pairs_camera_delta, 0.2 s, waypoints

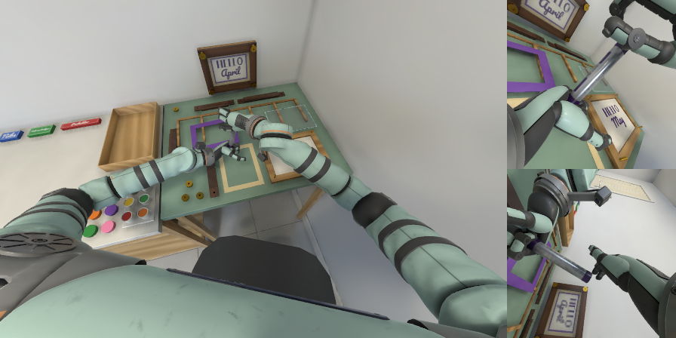R -53 -171 550, -7 -48 88, -94 -25 -21, 0, tips 54 80 67, 19 68 88, 4 71 94. L -31 -59 609, 97 25 1, -16 68 -72, 14, tips 13 -5 105, 19 -33 47, 4 -31 45. Base. Head 10 53. Camera 571, -2 -51 -86

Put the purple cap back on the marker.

R: position x=+0 y=+27 z=-8 rotation rx=+8.2 ry=-1.9 rz=-4.5 thumb thumb_x=+0 thumb_y=+0 thumb_z=+0 index index_x=+0 index_y=+0 index_z=+0 middle middle_x=+0 middle_y=+0 middle_z=+0 | L: position x=-1 y=+0 z=+0 rotation rx=+0.4 ry=+0.0 rz=+0.1 grip=+4 index index_x=+0 index_y=-4 index_z=-1 middle middle_x=+0 middle_y=-3 middle_z=-2 | base forward=+0 left=+1 turn_left=+0.0 | head pan=-0.1 tilt=-0.3
